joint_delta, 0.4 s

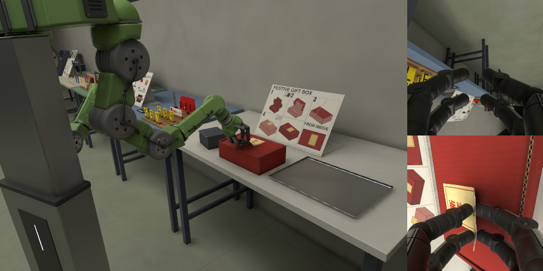R joints 14 -22 58 72 150 81 -13, 582 -355 115, 58 -26 -77, -70 32 -64, 1, tips 18 -10 146, 18 7 146, -18 8 145, -18 -9 145. L joints 16 -13 27 109 133 96 82, 521 402 169, 55 47 -70, -65 76 -1, 14, tips 18 15 146, 18 -15 147, -18 -15 146, -18 15 147. Torso joints 739. Base. Camera -523 -786 598, 81 47 -36, 47 -88 -7

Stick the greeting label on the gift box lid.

R515643537325441730383522t500493500i500515500m500509501r500492501 L500499501501500500500499t500500500i500501500m500501500r500500500 B500500500
